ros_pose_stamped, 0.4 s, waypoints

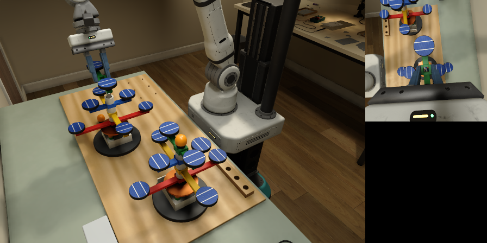R 561 83 1119, 1 40 -91, 100 -1 0, 25. Camera 708 792 1508, -39 -67 -63, -87 50 0
pose: {position: {x: 0.5607, y: 0.0830, z: 1.1185}, orientation: {x: -0.696, y: -0.688, z: -0.148, w: 0.144}}
gripper: {position: 0.0247}

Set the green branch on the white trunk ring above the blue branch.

pose: {position: {x: 0.5475, y: 0.0721, z: 1.1005}, orientation: {x: -0.696, y: -0.689, z: -0.146, w: 0.144}}
gripper: {position: 0.0000}
